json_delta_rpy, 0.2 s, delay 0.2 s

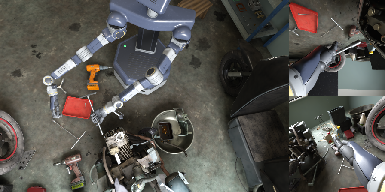R 624 -458 347, 25 78 -58, 95 -32 -2, 0, tips 64 96 80, 23 80 105, 5 84 111, -13 78 106, -31 69 91. L 686 -262 369, 85 -51 12, 14 44 89, 0, tips 54 -100 78, 23 -47 56, 5 -45 53, -12 -42 47, -30 -42 44. Base. Camera 930 -4 1641, -38 4 -92, -16 98 11

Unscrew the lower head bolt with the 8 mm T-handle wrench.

{"right": {"position": {"x": -0.2, "y": 0.0, "z": 0.3}}, "left": {"position": {"x": -1.7, "y": -1.9, "z": 0.5}, "rotation": {"roll": 0.1, "pitch": 0.1, "yaw": -0.2}}}
